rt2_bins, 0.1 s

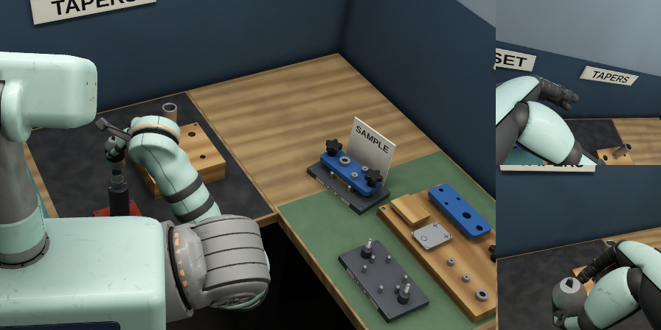R 456 -79 1065, 26 59 -77, 92 -40 0, 20, tips 12 16 105, 12 59 105, 5 38 53. L 438 158 1309, 24 -89 -40, -91 -35 23, 81, tips 13 10 103, 18 -89 104, 3 -89 105. Camera -492 -159 1900, 72 -13 -68, -11 -99 8

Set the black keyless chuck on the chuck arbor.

0 128 128 126 128 128 128 237 128 122 129 127 134 129 128 128 128 128 128 128 128 128 128 0 128 128 128 128 128 128 128 128 128
